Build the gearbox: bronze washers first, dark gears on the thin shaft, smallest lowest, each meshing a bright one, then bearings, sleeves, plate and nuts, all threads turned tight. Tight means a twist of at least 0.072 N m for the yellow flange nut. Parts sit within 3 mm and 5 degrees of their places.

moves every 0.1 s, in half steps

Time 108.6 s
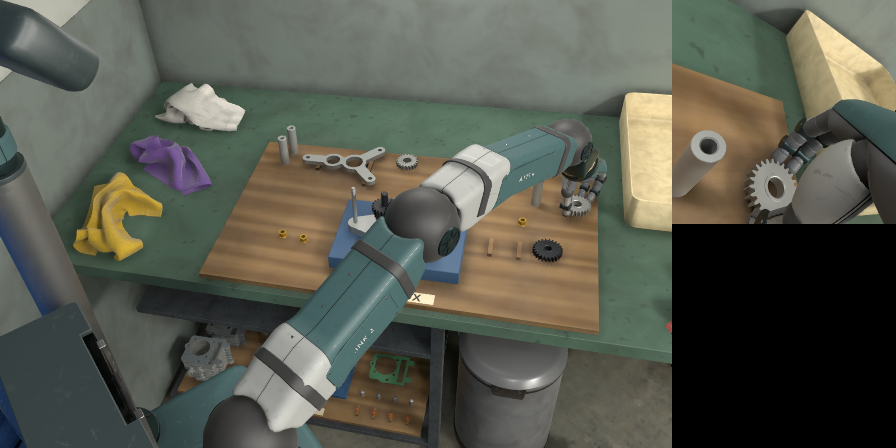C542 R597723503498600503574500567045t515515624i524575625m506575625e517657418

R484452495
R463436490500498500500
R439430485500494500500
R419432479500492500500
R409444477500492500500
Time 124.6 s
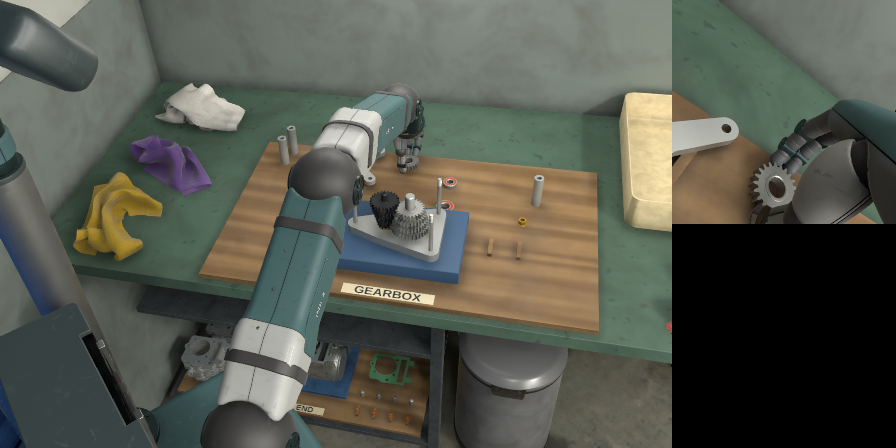C542 R520725544497600501538500593039t515519624i523572625m507573625e486650434

R499468490
R497456476
R497448450500502500500
R496446422500504500500
R495444404500504500500
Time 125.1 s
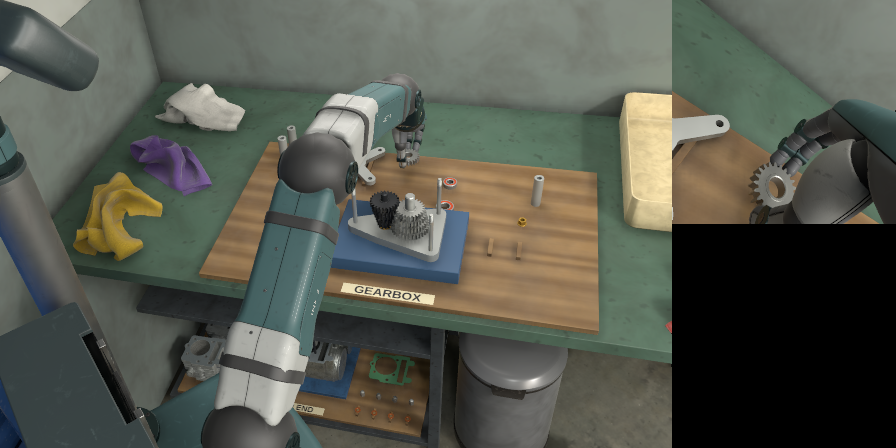C542 R520714534497600502539500592039t515519624i523572625m507573625e484637425

R496446398500506500500
R496448398498506500500
R496448398498506500500
R496448398498506500500
R498448398498508500500
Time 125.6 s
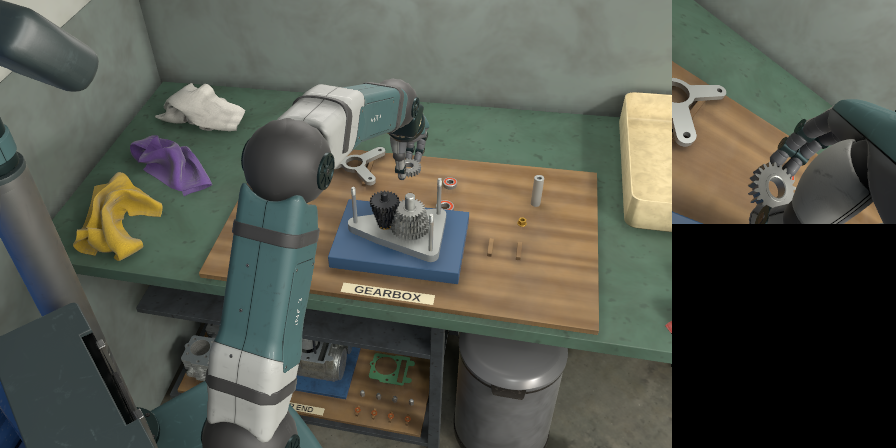C542 R518701508497600503544499590039t515519624i523572625m507573625e478617403

R498454396498508502500
R498462400498508500500
R499476416498506500500
R497488438498504500500
R500496466
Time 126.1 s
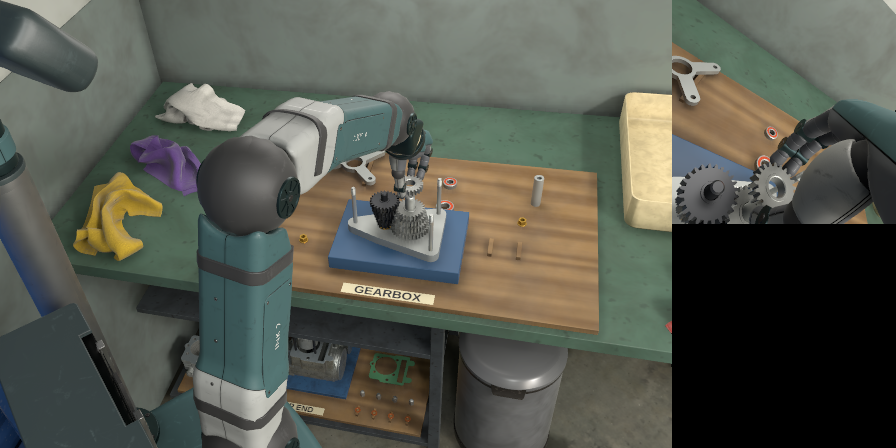C542 R517693485497600503549499587039t515519624i523572625m507573625e471609383

hold
R502500498
hold
hold
R500506502t501511498
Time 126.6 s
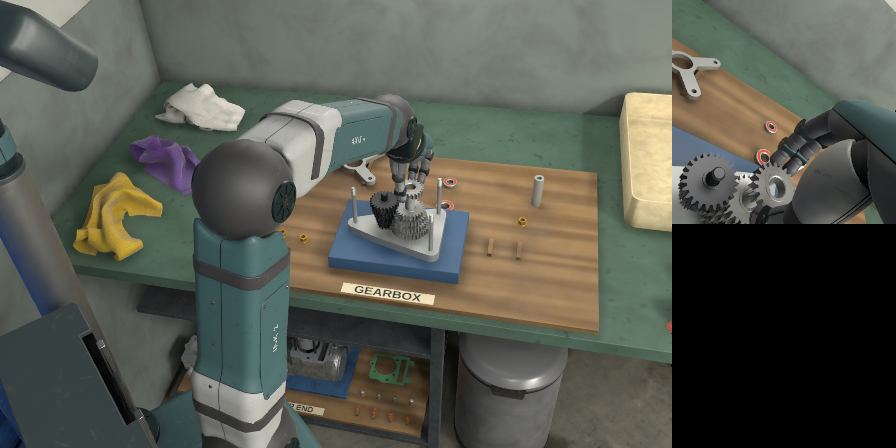C542 R517693483497600502549500587039t515519624i523572625m507573625e470608382

R498514504
R498518502
R500518500
R500516500498494496500
R498516502496488492500
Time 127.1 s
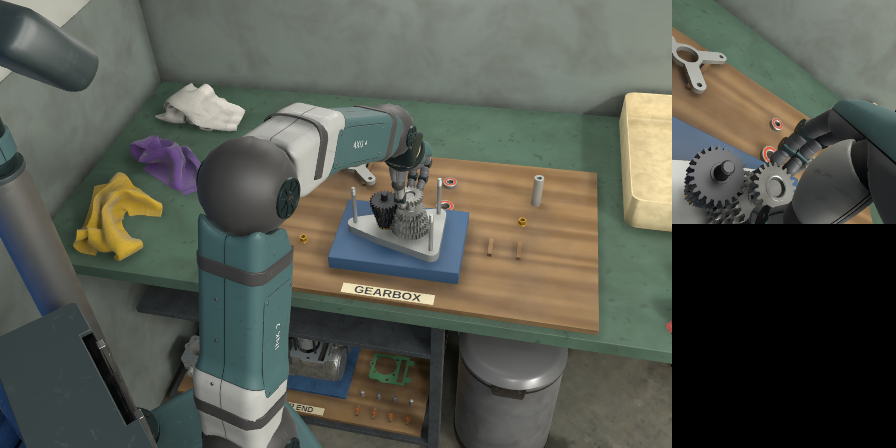C542 R517697484499600501547500588039t515519624i523572625m507573625e471609384

R498516502496490494500
R500516500
R500516500
R500516500
hold
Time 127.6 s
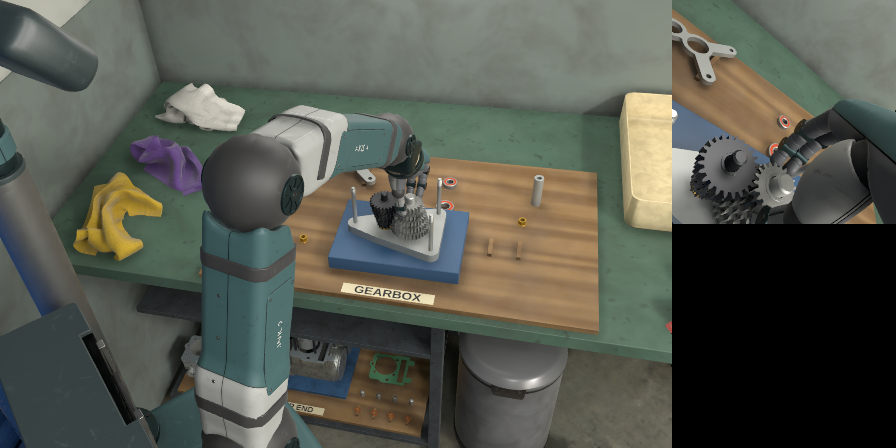C542 R517701484501600500544500590039t515519624i523572625m507573625e472609385

hold
R500500500
hold
Rt501508499i500497500m499495499
R500498500t500503500i500499500m500498500
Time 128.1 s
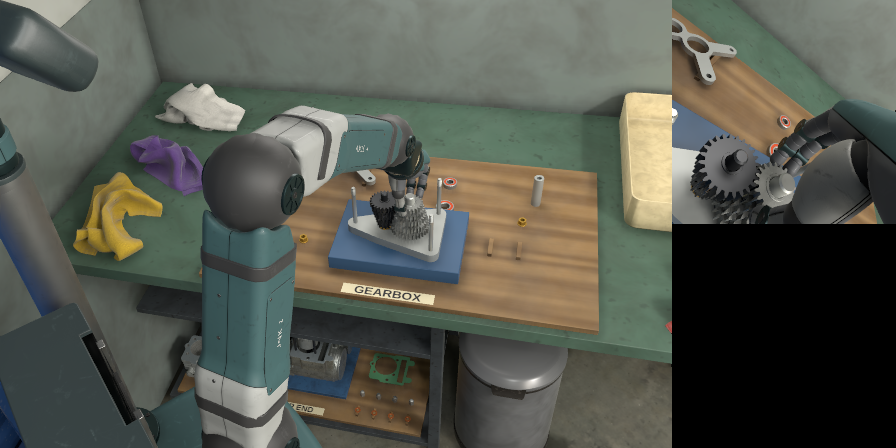C542 R517701484501600500544500590039t515519624i523572625m506573625e472610386

R500496500t500499500i500501500m500501500
Rt500497500i500503500m500503500
Rt500495500i500505500m500505500
Rt500495500i500507500m500507500
Rt500497500i500505500m500505500
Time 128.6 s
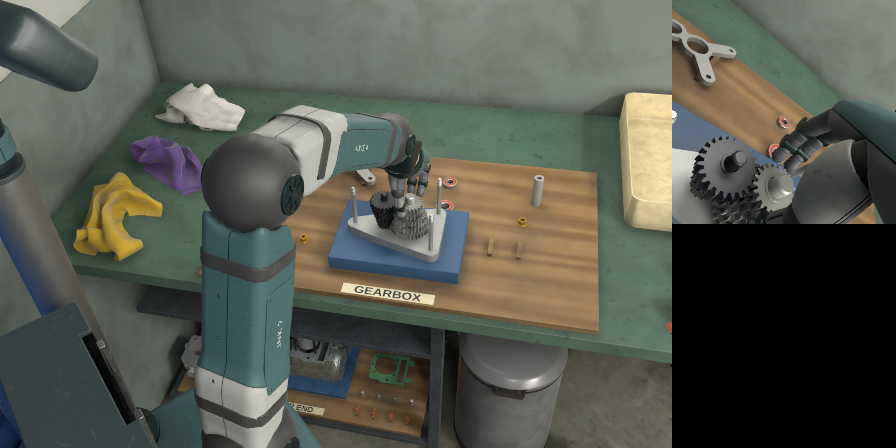C542 R517701484501600500544500590051t515513624i524578625m507579625e472609385

Rm500502500
Ri500501500
Rt500497501i499504501m499495498
Rt500490501i497513501m498482489
Rt500481500i495519500m499469471
Rt500479499i494518499m500469458
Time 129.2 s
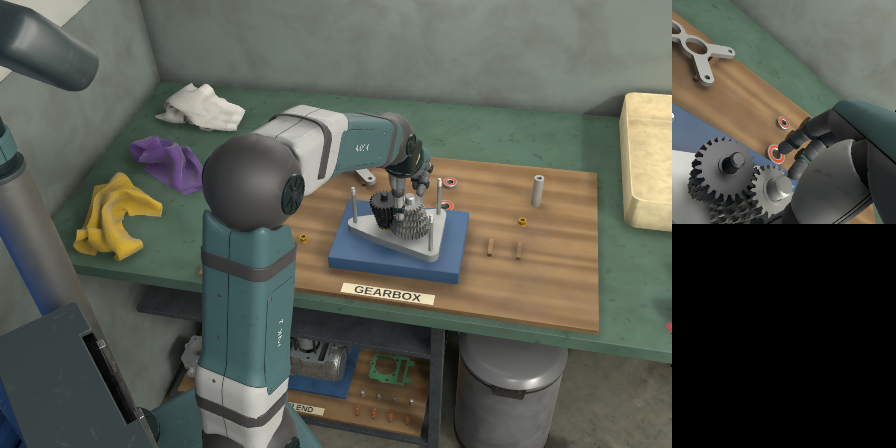C542 R517701484501600500544500590063t515500625i520596626m504559609e472610386

Rt500484498i494514497m502475459
hold
hold
Rm500500496
R500498500t500505501i500490502
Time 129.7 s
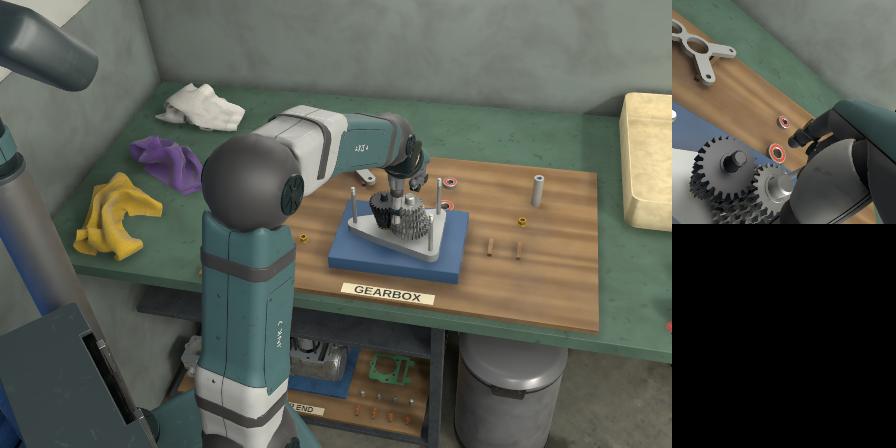C542 R517701484501600500544500590072t515488623i515605624m506544575e472609385

R500486500t500511501i500489502
R502470502t500514501i500484501
R509452517t500513500i500488500
R520444535t500512500i500490500
R535472562t500512500i500489500
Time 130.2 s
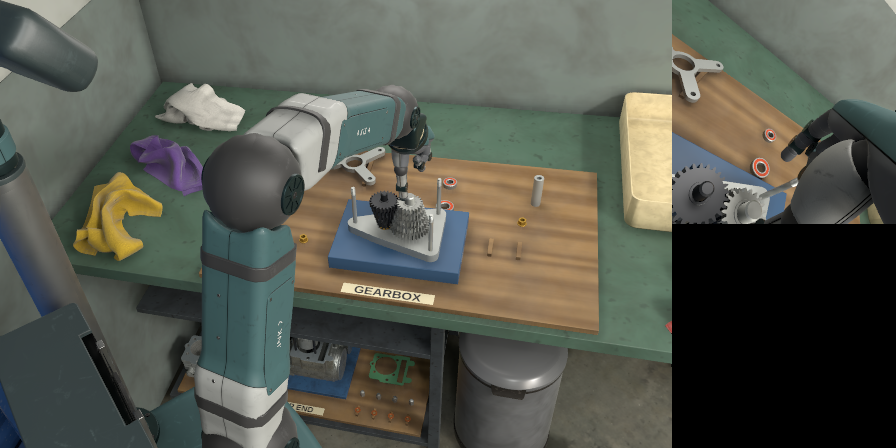C542 R520691489501600500544500590043t515507624i515585626m506544574e472610386

R546510581500502500500t500513500i500489500
R549544587502502500500t500511500i500490500
R547562583t500502500i500498500
R544568577t500506499i500493499m500500498
R544572577502502500500t500502500i500498500m501500500
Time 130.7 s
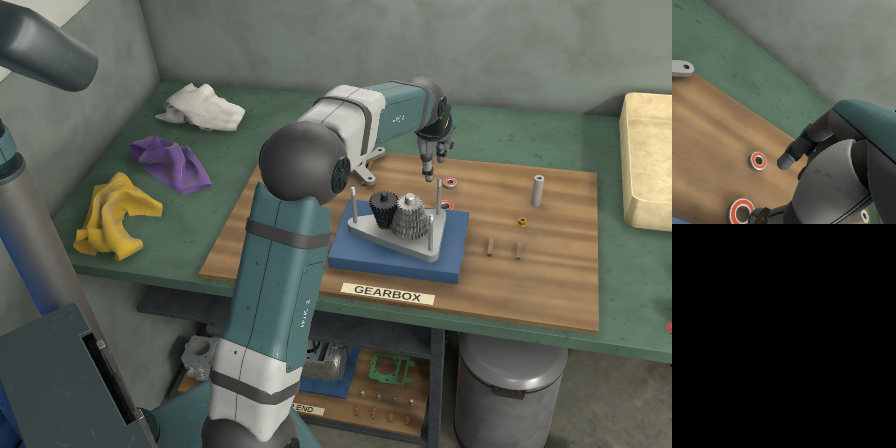C542 R531702508500600500545500589027t515517624i515575625m506544574e483621407

R544572577t500499500i500499500
R542568572t500503500i500496500
R531558556t500501500i499500500m500500501
R522546537i500501500
R511526519i500502500
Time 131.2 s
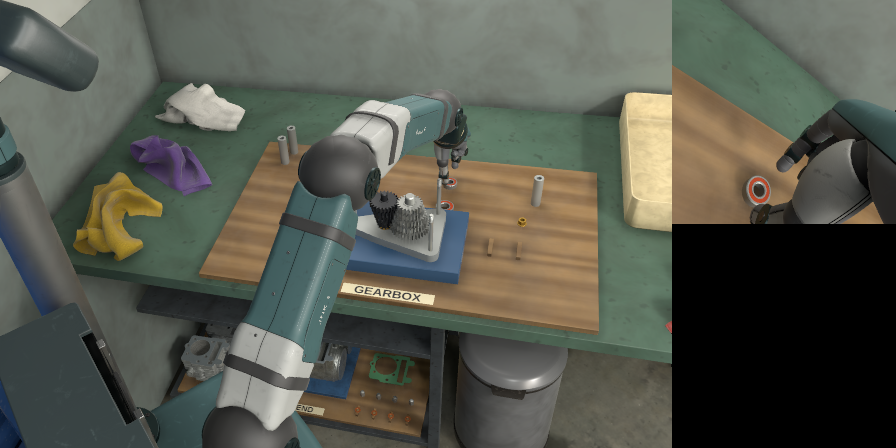C542 R540719525500600500546500589023t515520624i515573625m507544574e492637422

R504510506
hold
hold
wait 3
R500512502
R500522502
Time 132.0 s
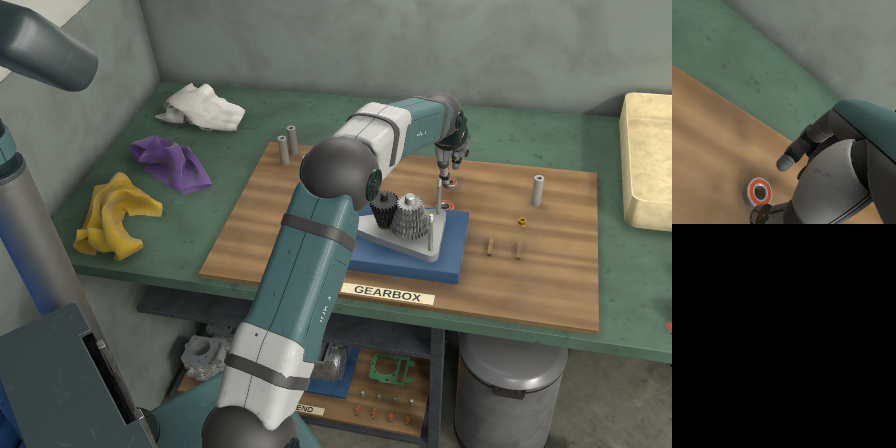C542 R540720525500600501546499589023t515520624i515573625m507544575e492639423

R500526500
R500522500
R500516500
R500510500
hold
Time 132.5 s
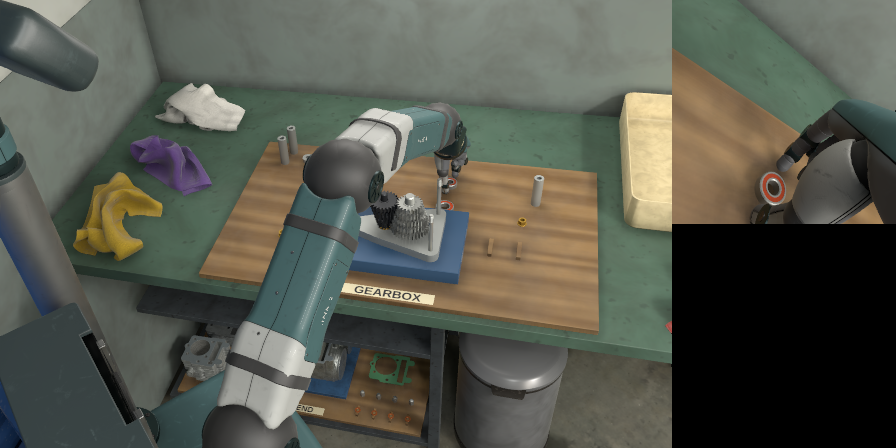C542 R540725526500600501546499589023t515520624i515573625m507544575e493640425

hold
Rt500505500i500495500
hold
Ri500495500
Rt500504500i500495500
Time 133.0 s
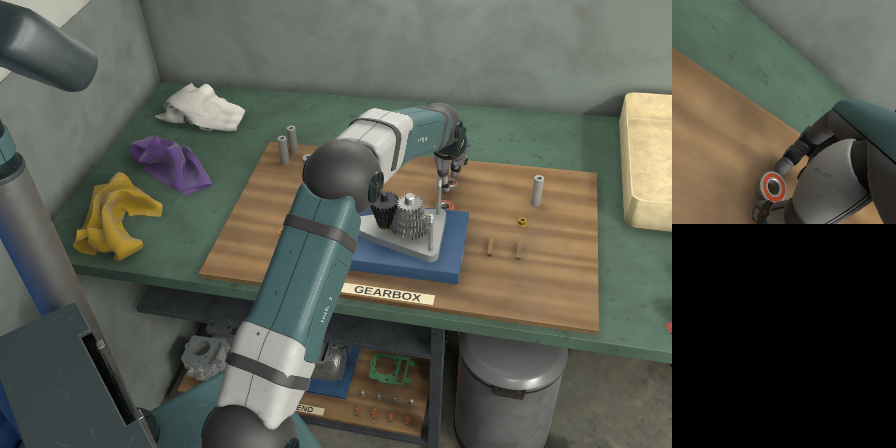C542 R540725526500600501546499589018t515524624i515569626m507544575e493640425

Rt500504500i500495500
Rt500504500i500494500
Rt500504500i500494500
R500504498500500500500t500501499i500497499
Rt500505499i501493498m500500498
Rt500506498i501492497m500500497
